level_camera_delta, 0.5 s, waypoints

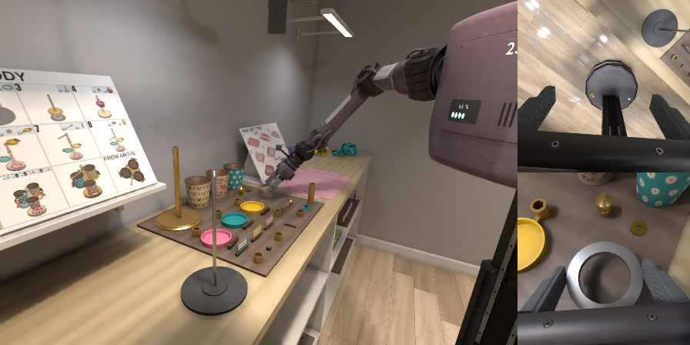R 60 381 1073, -67 74 -1, -3 -1 100, 87. L 25 -78 287, 0 100 0, -11 0 99, 110. Base. Camera 443, 1 29 96, 100 -4 0

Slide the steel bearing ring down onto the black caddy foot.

R463407350499480500490 L500500499500500500500 B500500500
